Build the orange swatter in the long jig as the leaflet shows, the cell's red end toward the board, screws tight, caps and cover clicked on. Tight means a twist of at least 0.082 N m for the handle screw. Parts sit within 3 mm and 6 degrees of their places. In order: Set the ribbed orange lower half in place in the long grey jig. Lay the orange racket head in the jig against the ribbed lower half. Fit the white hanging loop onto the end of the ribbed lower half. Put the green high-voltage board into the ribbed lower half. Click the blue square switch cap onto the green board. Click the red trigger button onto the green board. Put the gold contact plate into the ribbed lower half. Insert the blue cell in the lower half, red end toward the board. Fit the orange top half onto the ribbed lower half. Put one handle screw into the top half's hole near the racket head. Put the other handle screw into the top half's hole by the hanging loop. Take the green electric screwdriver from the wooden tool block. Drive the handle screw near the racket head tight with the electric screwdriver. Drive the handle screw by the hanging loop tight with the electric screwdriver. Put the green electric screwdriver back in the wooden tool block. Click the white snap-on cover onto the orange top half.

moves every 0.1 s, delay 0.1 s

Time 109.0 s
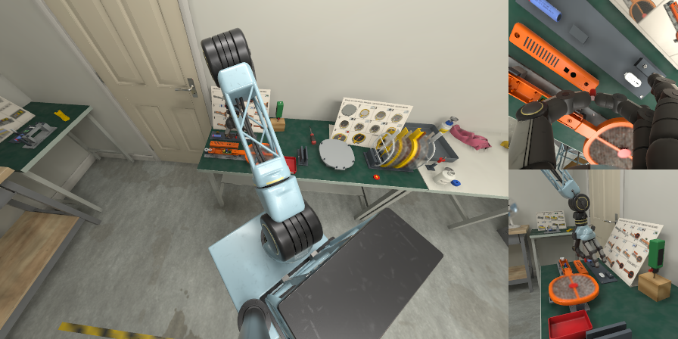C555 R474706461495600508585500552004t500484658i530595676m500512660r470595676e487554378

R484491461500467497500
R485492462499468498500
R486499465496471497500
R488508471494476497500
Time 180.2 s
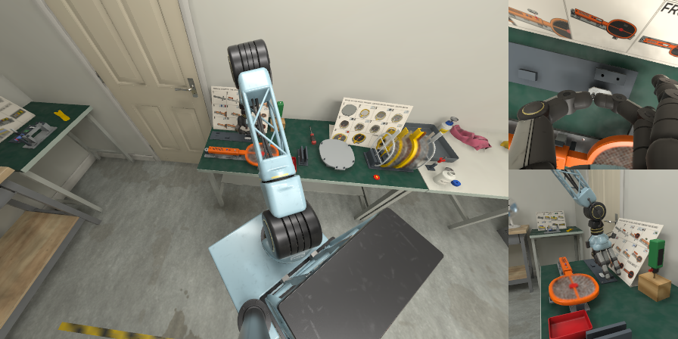C555 R488714477493598517599506509002t500486658i530601673m500511659r470603673e500560388

R451493468508480498500
R452493469504480498500
R453493470501480497500
R451492471499480496500
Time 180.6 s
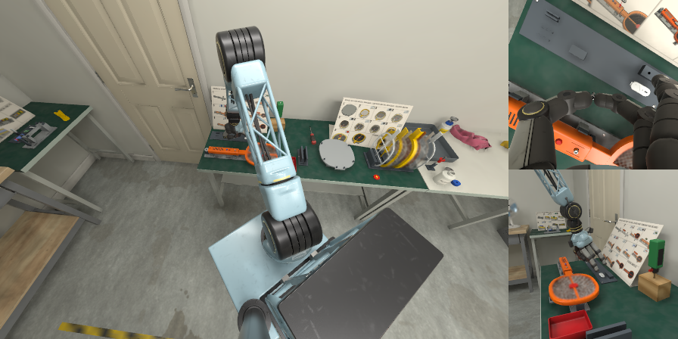C555 R468711464488596527593501538002t500486658i530601673m500511659r470603673e495552380

R451493471495479494500
R451492471492479493500e474501488
R451492472487480491500e474507492
R452494473485480490500
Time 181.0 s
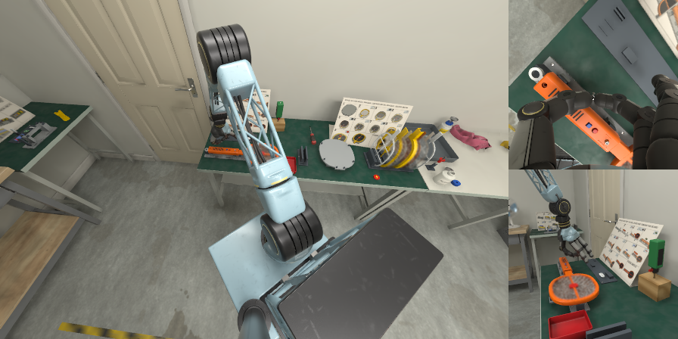C555 R448708452489598518577497564002t500486658i530601673m500511659r470603673e484550373

R463502480487484492500
R476509487491489495500
R489509494494495498500
R496504498
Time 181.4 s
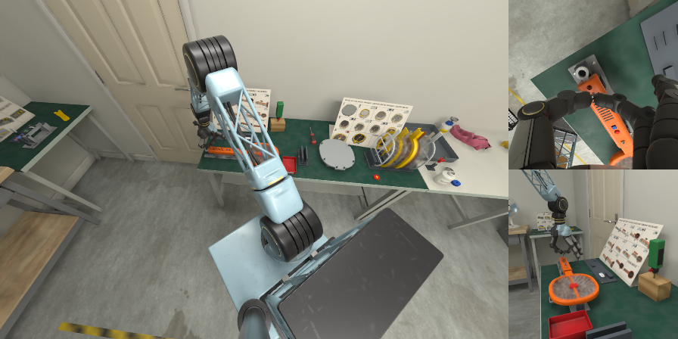C555 R433708442498600500561501580002t500486658i530601673m500511659r470603673e475556373

hold
hold
hold
hold
